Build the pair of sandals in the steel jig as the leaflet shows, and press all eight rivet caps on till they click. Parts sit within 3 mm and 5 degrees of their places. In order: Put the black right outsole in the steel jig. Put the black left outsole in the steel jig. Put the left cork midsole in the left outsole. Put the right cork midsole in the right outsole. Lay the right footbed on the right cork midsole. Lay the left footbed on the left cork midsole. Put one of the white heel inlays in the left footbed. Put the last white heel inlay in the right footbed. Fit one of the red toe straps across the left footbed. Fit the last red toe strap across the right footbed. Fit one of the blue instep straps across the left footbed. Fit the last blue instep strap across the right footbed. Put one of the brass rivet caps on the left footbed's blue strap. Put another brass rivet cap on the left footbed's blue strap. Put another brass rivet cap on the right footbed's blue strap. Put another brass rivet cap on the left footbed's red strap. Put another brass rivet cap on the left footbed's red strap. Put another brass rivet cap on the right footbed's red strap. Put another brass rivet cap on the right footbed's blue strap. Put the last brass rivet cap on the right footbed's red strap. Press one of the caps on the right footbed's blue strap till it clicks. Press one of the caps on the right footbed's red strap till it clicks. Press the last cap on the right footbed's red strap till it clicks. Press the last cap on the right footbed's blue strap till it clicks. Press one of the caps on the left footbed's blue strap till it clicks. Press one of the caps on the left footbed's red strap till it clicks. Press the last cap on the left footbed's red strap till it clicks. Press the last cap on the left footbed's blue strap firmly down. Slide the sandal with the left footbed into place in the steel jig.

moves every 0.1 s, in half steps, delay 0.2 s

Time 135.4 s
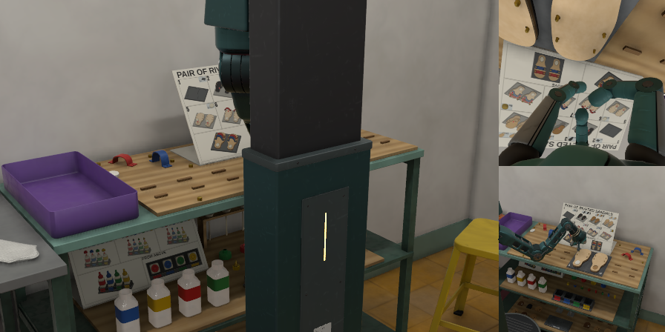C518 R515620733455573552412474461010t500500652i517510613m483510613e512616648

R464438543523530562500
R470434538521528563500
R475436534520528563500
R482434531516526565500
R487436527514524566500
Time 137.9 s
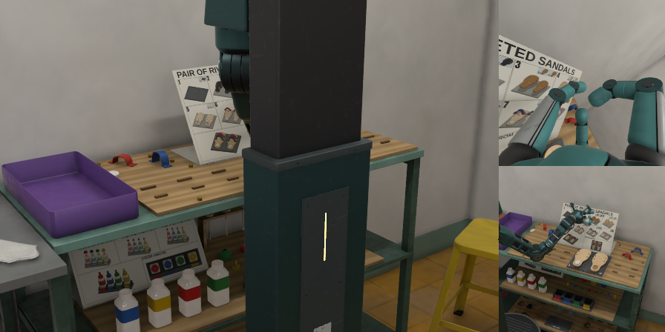C518 R511577755506503600599488494010t500500652i517510613m483510613e512617648

R472514490473490561500
R469512487474490558500
R465510484473490556500
R463508483473488554500
R460504482473486554500
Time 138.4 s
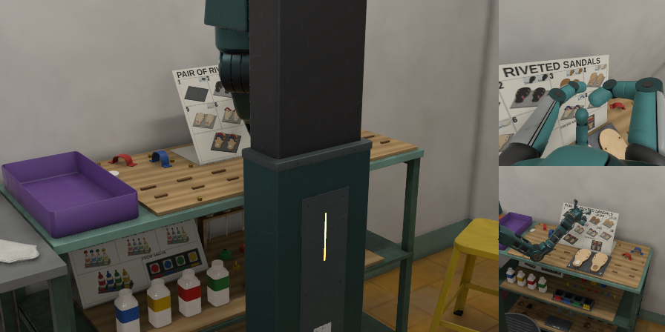C518 R502581751488528595589545498010t500500652i517510613m483510613e512617648

R459500480472484553500
R460498477474484547500
R466496480478486541500
R473496483482488531500
R482496488487492521500
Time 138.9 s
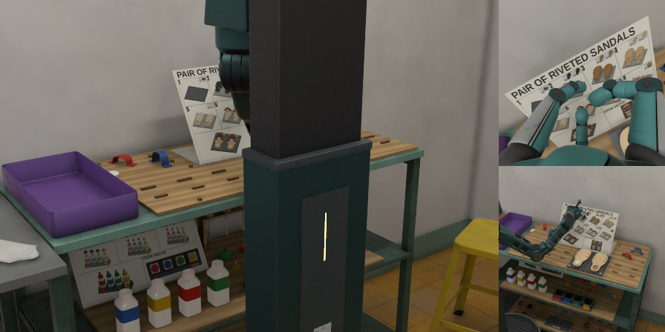C518 R491582746461538584563578494010t500500652i517510613m483510613e512617648

R491496493494496511500
hold
hold
hold
R484512492497496499500
R462524481492492497500
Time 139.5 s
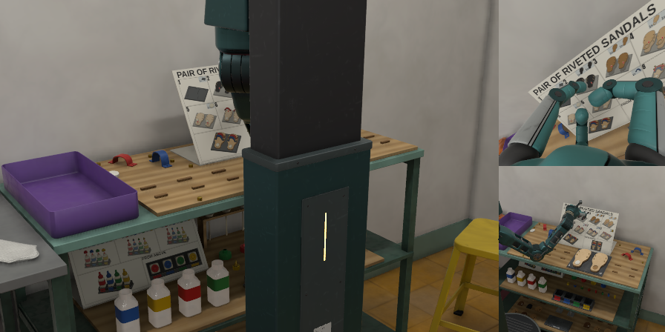C518 R489581744456539581557582492010t500500652i517510613m483510613e512617648

R440536470487490495500
R424544462487488495500
R416550459485486495500
R415552457482484494500
R416550459483482496500
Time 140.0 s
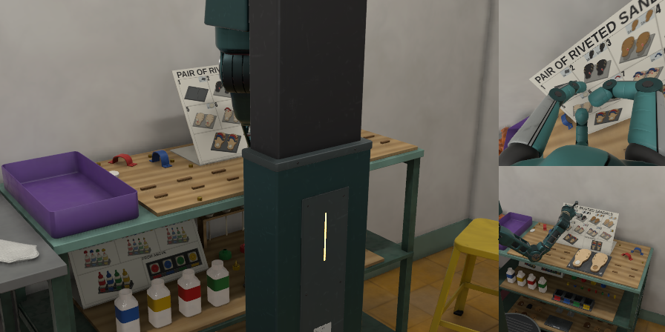C518 R476590737451547574561579490010t500500652i517510613m483510613e505621644

R415550457483482496500
R415552457483482496500
R413552458486482497500
R414552460486482497500
R416550459484482498500
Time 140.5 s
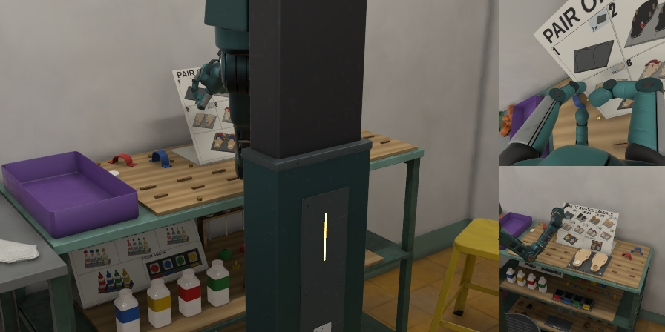C518 R453603726443559558565575488010t500500652i517510613m483510613e496626640

R416550459485482500500
R415552457486482502500
R413552458487480501500
R413552458487480501500
R416552459486482502500
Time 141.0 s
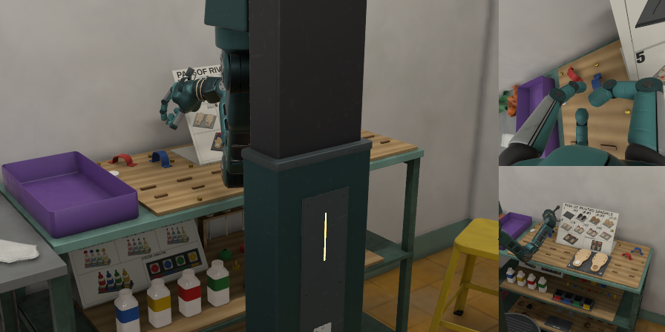C518 R431617715436566540568573489010t500500652i517510613m483510613e488628635

R416552459486482502500
R416552459486480503500
R416550459487480505500
R419550460489482505500
R425546464491484504500
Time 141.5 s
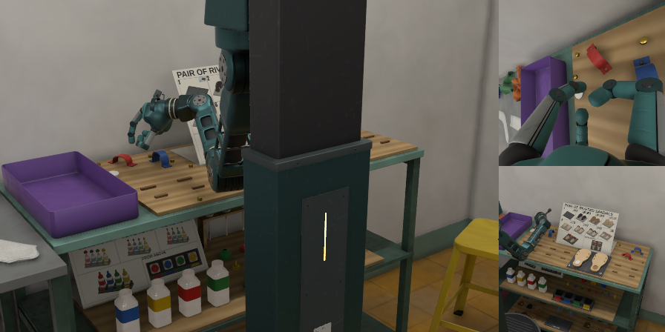C518 R408631703430568520568573492010t500500652i517510613m483510613e480629632

R443534472493488503500
R462522481494492502500
R483512490496496502500
R494504496
R500500500
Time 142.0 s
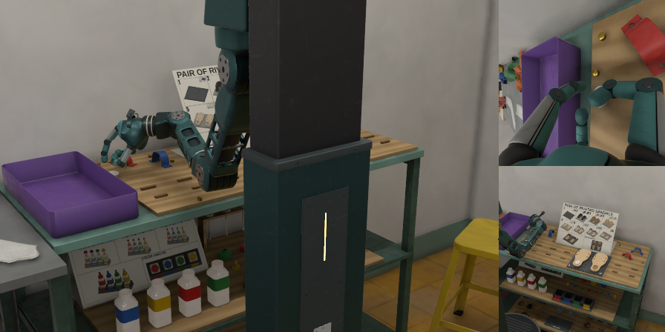C518 R393640696426567507567574495010t500500652i517510613m483510613e475627632

hold
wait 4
R500516500
R500530500
R500536500
R501528502
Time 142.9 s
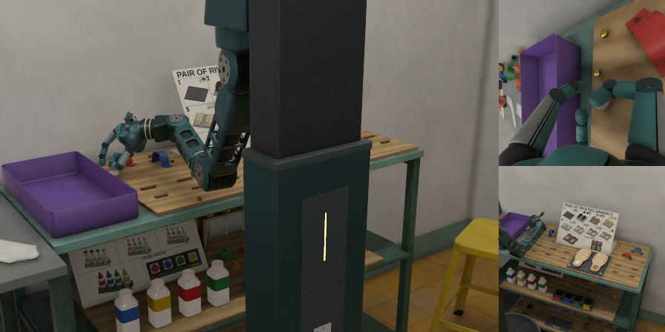C518 R393643695426567506567574494010t500500652i517510613m483510613e475628632

R500520500
R500512500
hold
R500502500
hold
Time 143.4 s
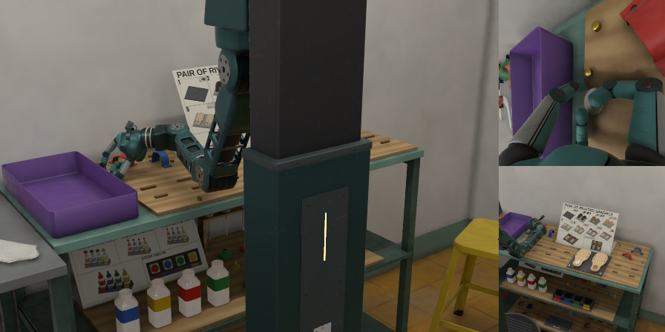C518 R393648696426567506567574494010t500500652i517510613m483510613e476628632

hold
R510500498
R520500496
R526500494
R526498494
R527500493
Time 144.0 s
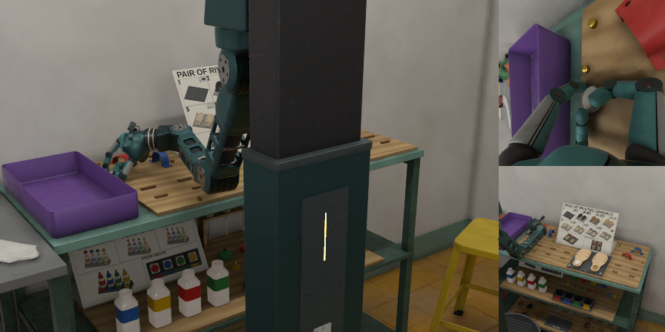C518 R397648695426567506567574494010t500500653i517510613m483510613e478629630

R527500493
R522500495
R516498498
R504488500
R496476500
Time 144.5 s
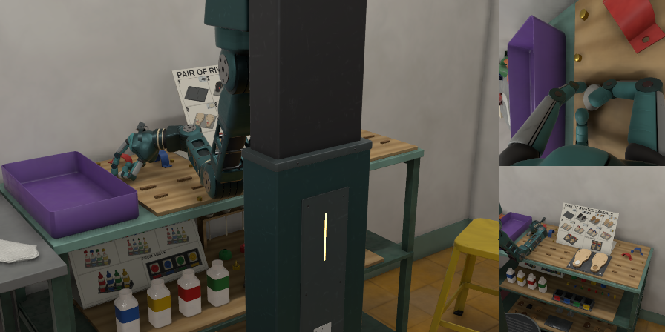C518 R402648693426567506567574494010t500500653i517510613m483510613e481631628

R494468500
R498470501
R500480500
hold
hold
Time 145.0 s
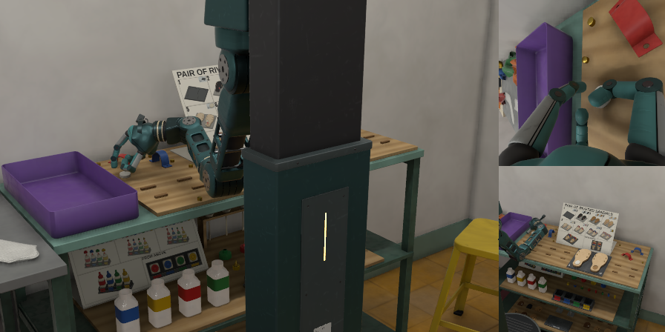C518 R401642694426567506567574494010t500500653i517510613m483510613e480630629

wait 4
R500490500
R500482500
R500484500
hold
hold
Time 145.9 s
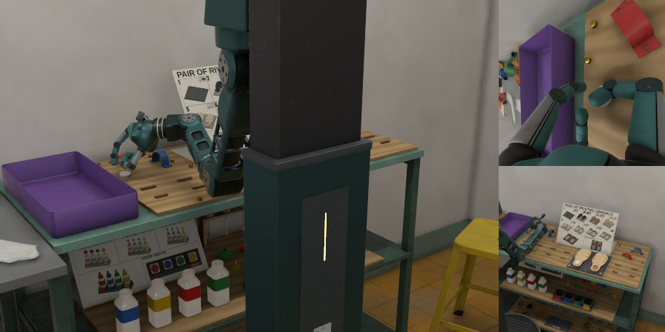C518 R401639693426567506567574494010t500500653i517510613m483510613e480630629

hold
Rt500496502i501501504m499501504
Rt500476507i509505521m491505521
Rt500450508i530517537m470517537
Rt500433500i544525533m456525533
Rt500444493i545526516m455526516
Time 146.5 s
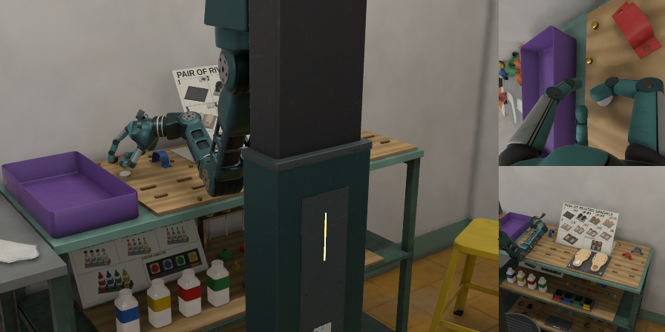C518 R401639693426567506567574494043t500474660i528516637m472516637e480630630

Rt500466491
Rt500486495
hold
hold
R500490500496504491500t500510500i495497500m504497500
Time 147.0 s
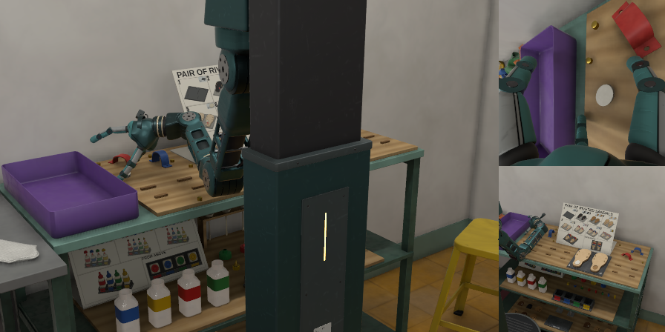C518 R401639693426567506567574494148t500416652i572542653m427542653e480630630

R503480501490508480500t500515500i491495500m509495500
R504480500484514467500t500511500i491495500m509495500
R506488500481518458500t500506499i491495499m509495499
R506494500480524452500t500504500i491495500m509495500
R509496501483526449500t500504500i491495500m509495500
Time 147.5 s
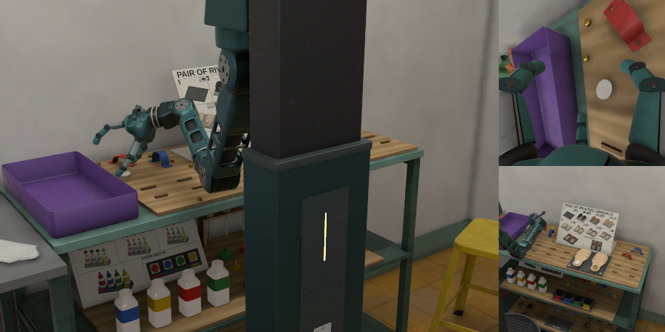C518 R403636693442581505580558481124t500431653i561535653m438536653e476627633

R509496501484528446500t500506500i490494500m510494500
R508498499487530447500t500507500i490494500m510495500
R506508500490528450500t500508500i490494500m510494500
R506518500493524456500t500508500i490494500m510494500
R504526500496516469500t500508500i490494496m510494497
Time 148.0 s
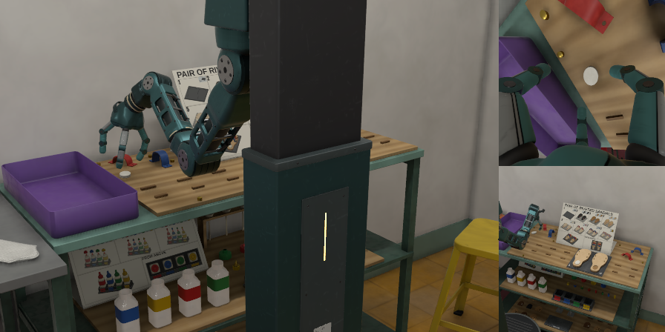C518 R406638693489599501587510453092t500442653i545526653m455526653e462618639

R503530501500508485500t500508500i490494491m510494492
R502522499501504493500t500508500i490494487m510494488
Rt500511496m509495487
R500500500t500512491i496498493m504498493
Rt500511488i497498496m503498496
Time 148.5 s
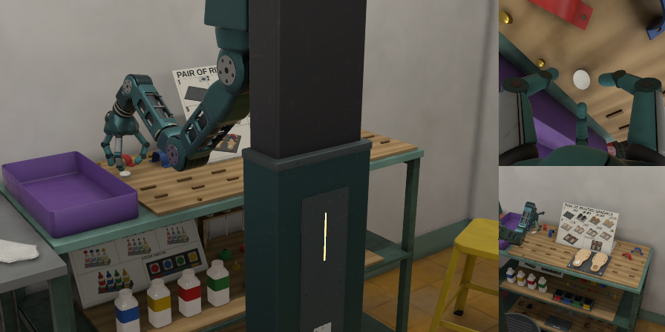C518 R407642693501600500585500447060t500454652i530517640m470517640e458616638

Rt500510490i499500499m501500499
Rt500509499i493496496m508495496
Rt500497503i499500499m500500499
Rt500498498i501500500m499501500
Rt500502496i498499499m502499499
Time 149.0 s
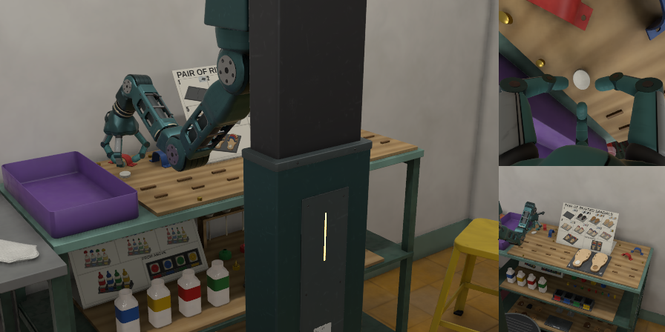C518 R407642693500600500585500447042t500468642i524514635m476514635e458616638

Rt500509495i490494495m510494495
Rt500501497i501501501m498501501
hold
hold
Rt500499500
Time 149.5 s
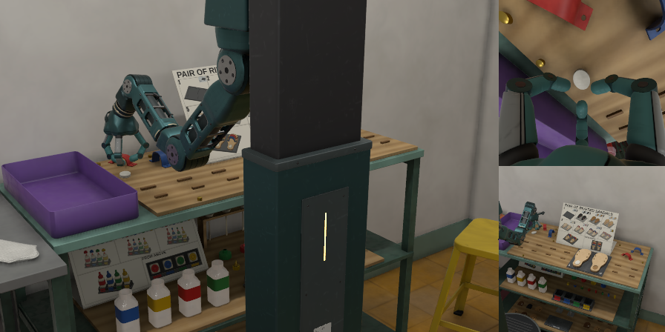C518 R407642693500600500585500447041t500470636i524514635m475514636e458616638

hold
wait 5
R499516498500498500500
R498534496
R498540496500498500500
R499532498
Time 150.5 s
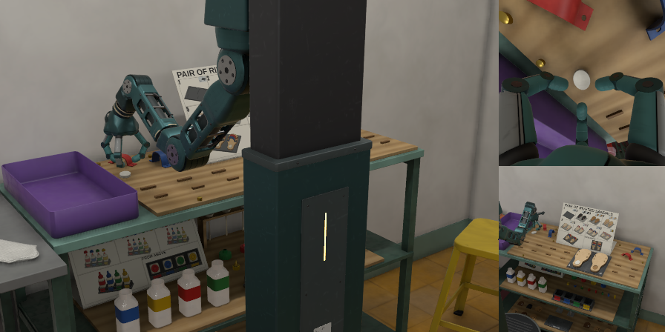C518 R407644693501600500585500448046t500469636i527515636m473516636e459617637

R500522500
R500512500
R500504500
R500502500
hold
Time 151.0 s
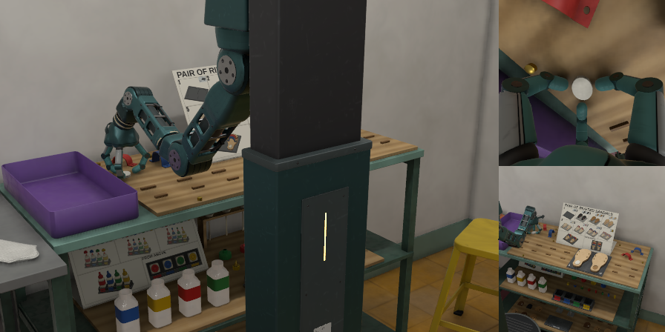C518 R407651693500600500586500448046t500469636i527515636m473516636e460619636

hold
Rt500501500i498499500m502499500
Rt500507500i493496500m507496500
Rt500510500i490494500m510494500
Rt500505500i496498500m505497500
Rt500500499i498499498m502499498
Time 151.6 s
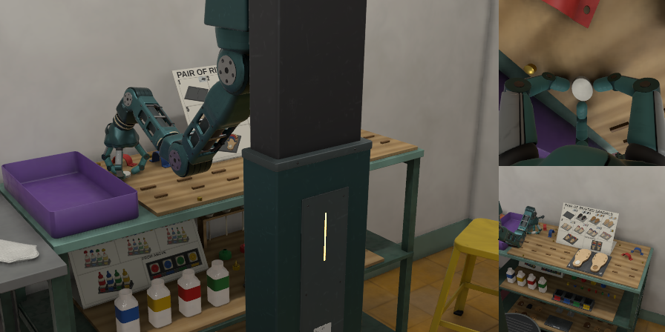C518 R407651693500600500586500448033t500475636i521512637m478513637e460619636

Rt500502497i496498496m504498496
Rt500504497i495497496m505497496
Rt500503498i496498497m503498498
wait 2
Rm502498499
hold
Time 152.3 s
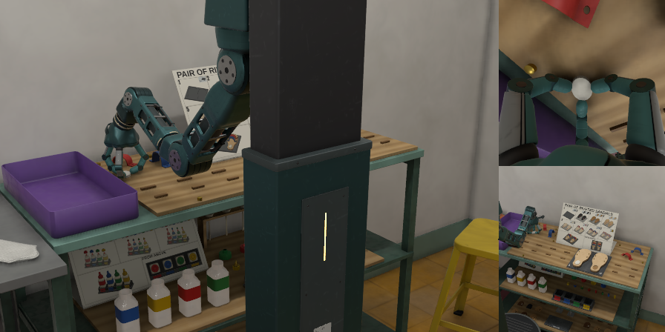C518 R407651693500600500586500448032t500475636i521512635m480512635e460619636

hold
R500478500i498498499m501499500
R500454496501496502500i498498499
R498430479502486504500i498498499m501499499
R497424456500474504500t500504499i496497498m503498498
R494438429500458506500
R492458408503444507500t500505499i495496498m505497498
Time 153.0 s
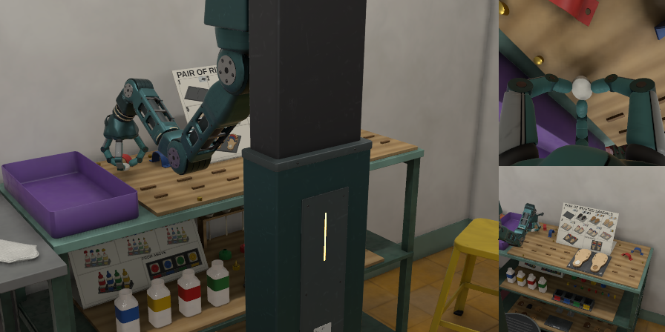C518 R407641690498600501589502454032t500475635i521512636m479512636e458617637

R492476395505438507500t500505497i494496497
R490480392506436508500i494495496m506496497
R491482393506436508500i494495496
R491482400506440508500i494495496
R492486417505450507500i494495496
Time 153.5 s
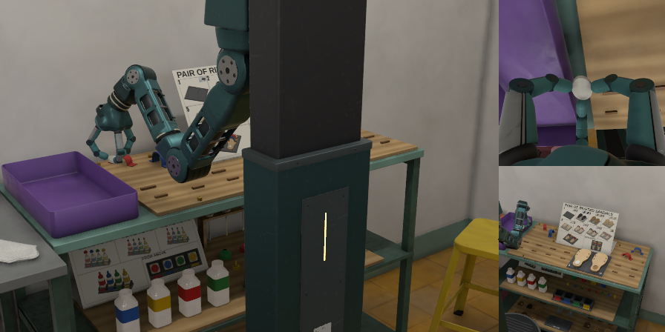C518 R404631665490599503599510503032t500475636i521512636m479512636e459623629

R494492438503462503500
R496496465501478502500
R499498487
hold
hold
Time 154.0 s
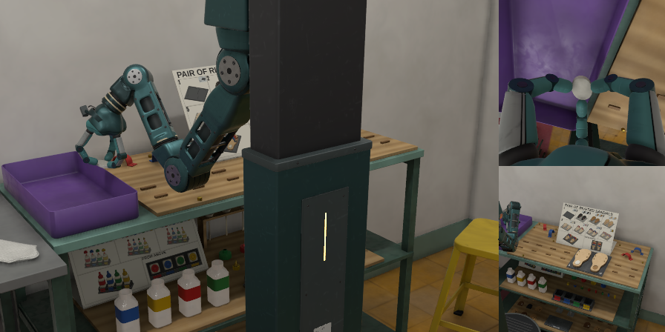C518 R403628649485599504592513536032t500475636i521512636m479512636e458625625

hold
R500490500t500506497i494495497e500490500
R500474500i494495497e500474500
R500458500i494495496e498460501
R500454500i494495496e498456501
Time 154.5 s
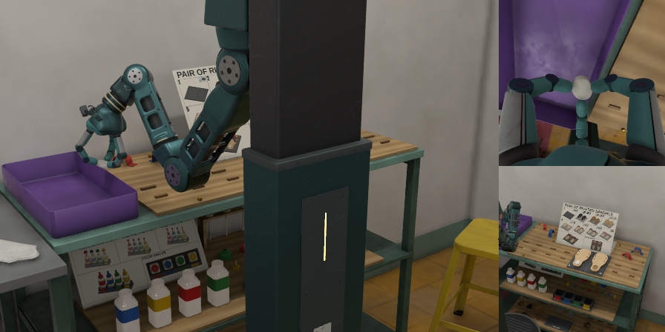C518 R403627649485599503592513536032t500475636i521512636m479512636e458622625

R500458500i494495496e500458500
R500470500i494495496e503468497
Ri494495496
Ri494495496
Ri494495496m505496497
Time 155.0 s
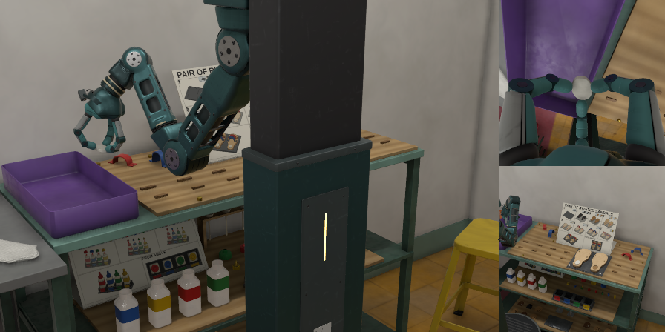C518 R403617649485599503592513536031t500475636i521512636m479512636e458613625

Ri494495496
Ri494495496
Ri494495496
Ri494495496 B500500496
Ri494495496 B500500489
Ri494495496 B500500481
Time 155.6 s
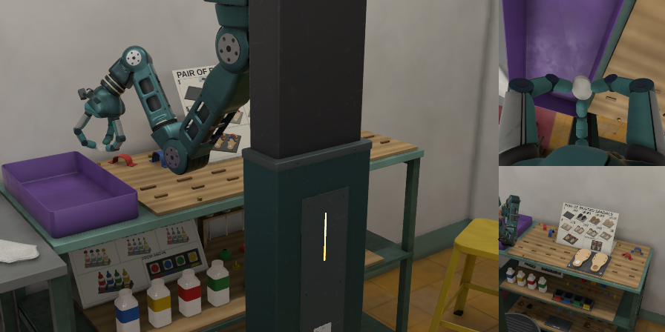C518 R403617649485599503592513536031t500475636i521512636m479512636e459613625

Ri494495496m505496497 B500500474
Ri494495496m505496497 B500500467
Ri494495496m505496497 B500500460
R503500501i494495496m505496497 B500500454
Ri494495496m505496497 B500500448
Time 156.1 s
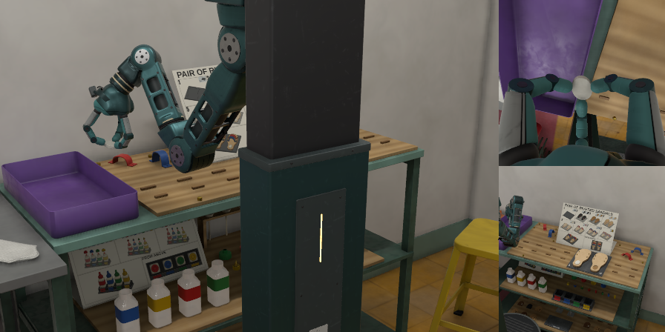C518 R410617658485599504595513528031t500475636i521512636m479512636e464613630

Ri494495496m505496497 B500500443
Ri494495496m505496497 B500500437
Ri494495496m505496497 B500500432
Ri494494496m505496497 B500500428
Ri494494496m505496497 B500500425
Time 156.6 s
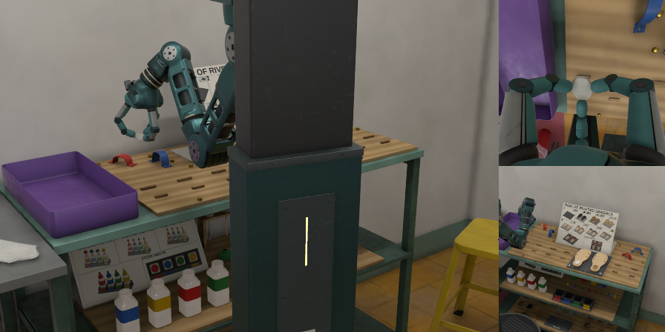C518 R429617676486599507599513508031t500475636i521512636m479512636e477613638

Ri494494496m505496497 B500500420
Ri495495497m505497498 B500500418
R503500501t500504498i496496498m503498499 B500500415
Ri496496497 B500500413
Rt500504497i496496497 B500500412
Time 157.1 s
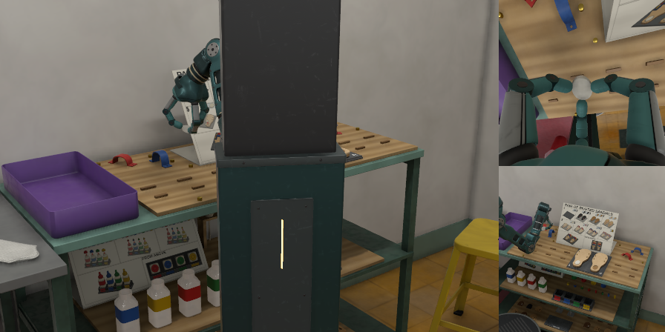C518 R465617695489599511596513477031t500475636i521512636m479512636e497613644

Ri496496497 B500500412
R500498500500502500500i496496497 B500500411
Ri496496497 B500500412
Rt500504498i496496497 B500500413
Ri496496497 B500500415
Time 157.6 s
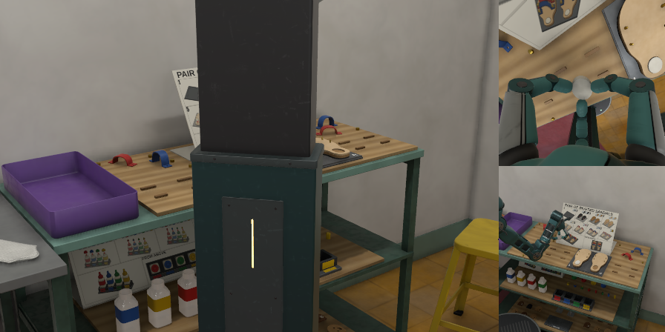C518 R502617702493599513585513450032t500475636i521512636m479512637e519613643

Ri496496497 B500500417
Ri496496497 B500500421
R498500501i496496497 B500500424
Ri496496497 B500500428
Ri496496497 B500500432
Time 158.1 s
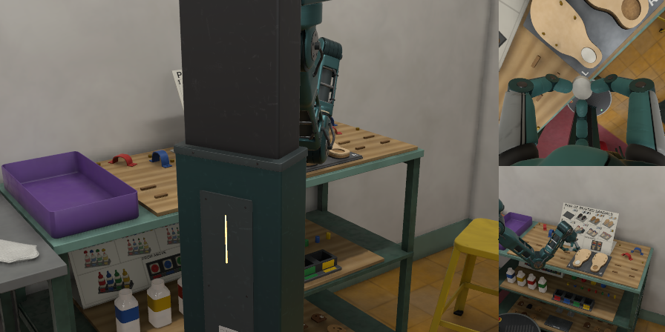C518 R540617698497599515567513427032t500475636i521512636m479512637e539613637

Ri496496497 B500500437
Ri496496497 B500500443
Ri496496497 B500500449
R497500499i496496497 B500500454
Ri496496497 B500500461
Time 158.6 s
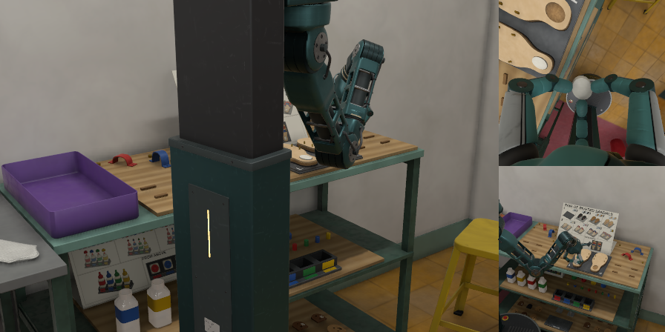C518 R570617686501599515547513412032t500475636i521512636m479512637e552613628

R498500501i496496497 B500500467
Ri496496497 B500500475
R499500503500498500500i496496497 B500500482
Ri496496497m503498498 B500500489
R498500501i496496497m503498498 B502500495
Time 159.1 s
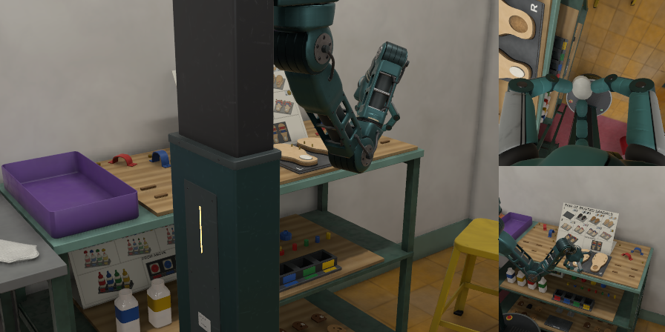C518 R581617679503599515537513408032t500475636i521512636m479512637e558613623

Ri496496497 B511500499
Ri496496497 B524500501
Ri496495497 B533500501
Ri496495497 B530500501
Ri496495497 B518500501
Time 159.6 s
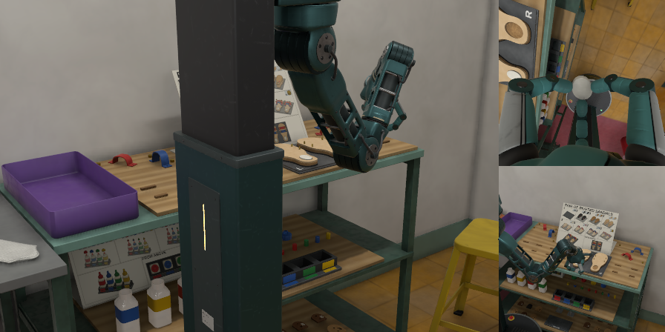C518 R588617683503599515537513408032t500475636i521512636m479512637e565613627

Ri496495497 B505500508
Ri496495497 B499500524
Ri496495497 B499500543
R499500503i496495497 B500500557
R503504507i496495497 B500500562
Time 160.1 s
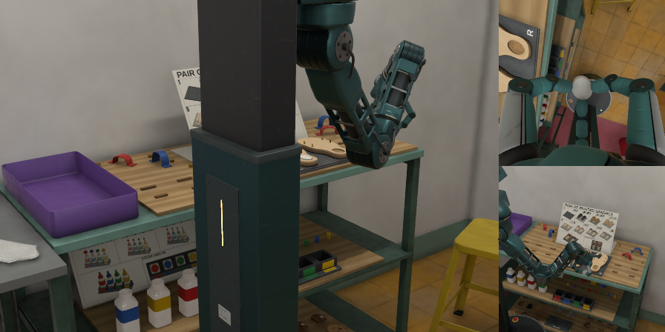C518 R587617688502599515541513410032t500475636i521512636m479512637e566613633

Ri496495497 B500500559
Ri496495497 B500500548
R498498496i496495497 B500500530
Ri496495497
R506502500i496495497
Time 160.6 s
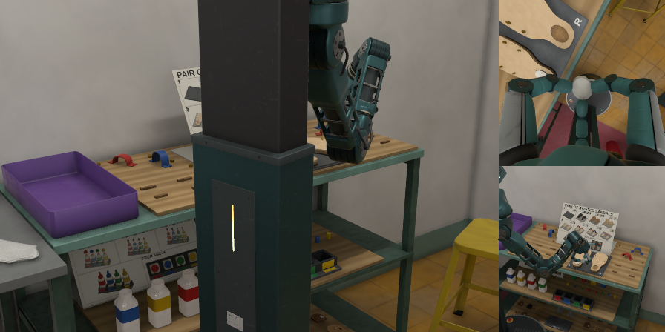C518 R565617700499599515557513419032t500475636i521512636m479512637e555613641

Ri496495497
Ri496495497
Ri496495497
Ri496495497
Ri496495497
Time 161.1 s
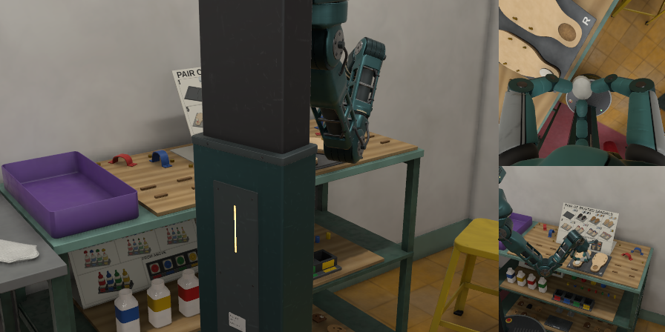C518 R564617701499599515558513420032t500475636i521512636m479512637e555613641

Ri496495497
Ri496495497
Ri496495497
Ri496495497
R500510511497490499500i496495497
R500524526496476495500i496495497
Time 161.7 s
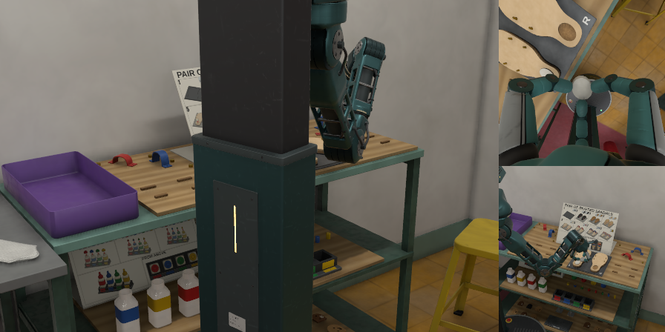C518 R564617701499599515558513420032t500475636i521512636m479512637e555613641

R500540543493460494500i496495497
R501550556491448493500i496495497
R502558562489442494500i496495497m504497497
R501558565489438494500t500505498i495494497m504497497
R500558563490440496500i495494496m505496496
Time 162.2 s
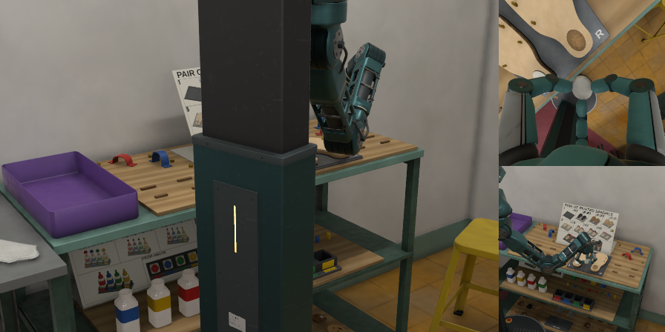C518 R565628712500600507584505445032t500475636i521512636m479512636e556608648

R501554560490444496500i494494496m506496496
R502542547492456497500i494494496m506496496
R500528532496468500500i494494496
R500516515498482501500i494494496m505496497
Ri494494496
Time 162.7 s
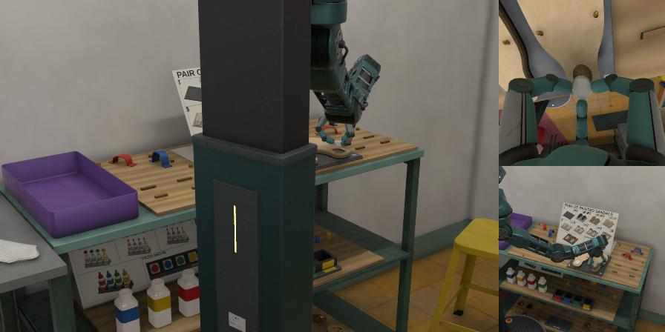C518 R565640725501600498599499486031t500476636i521512636m479512636e558591663

R500500500i494494496
Ri494494496
Ri494494496
Ri494494496
Ri494494496
Ri494494496m505496497
Ri494494496m505496497
Ri494494496m505496497
Ri494494496
Ri496495497m503497498
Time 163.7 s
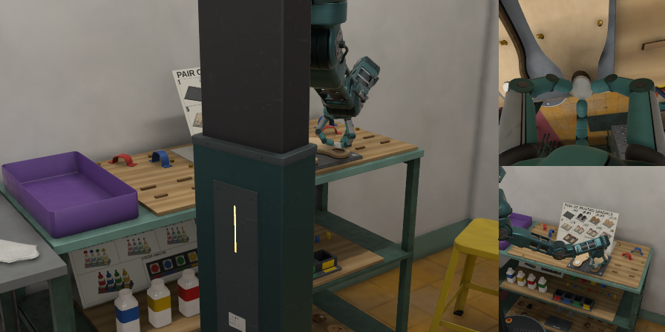C518 R565641726500600498599499489032t500476636i521512636m479512636e558590664

R500502500497500497500t500504498i496495497m503498498
R500506500491500495500i496495497
R498506501489498494500i496495497
R498506501489498494500i496495497
R500508500489498494500i496495497
R500508500491500493500i496495497
R499506498493500494500i496495497
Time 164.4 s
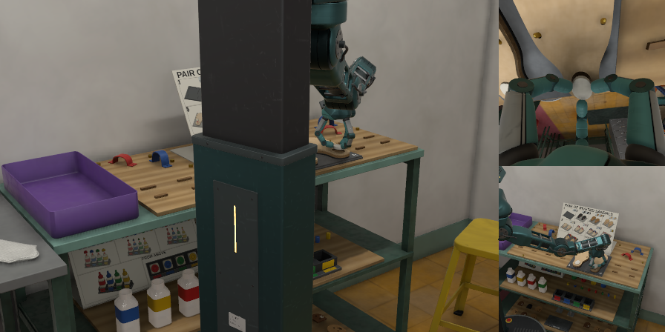C518 R565642725505599490599494491032t500476636i521512636m479512636e557583668

R499506498i496495497
R499502503i496495497
R498502505i496495497
R499504503506500504500i496495497
R502506499515500509500i496495497
